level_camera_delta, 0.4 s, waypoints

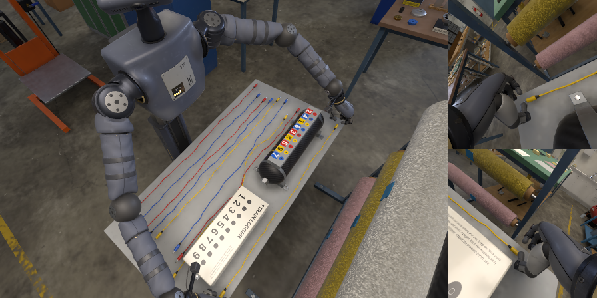R -85 940 -33, 10 98 19, 91 -1 -41, 10, tips 17 29 106, 18 65 108, 6 43 75, -10 40 66, -22 39 60. L 512 939 712, -2 99 12, -88 -7 47, 10, tips 17 -29 106, 18 -65 108, 6 -44 74, -10 -40 66, -22 -39 60. Base. Camera 978, -6 85 52, 100 8 0

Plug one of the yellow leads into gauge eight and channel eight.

R505547507499501500501t500500500i500500500m500500500r500500500l500500499 L496542492501494499499t500501500i499500500m500500500r500500500l500501500 B500500500
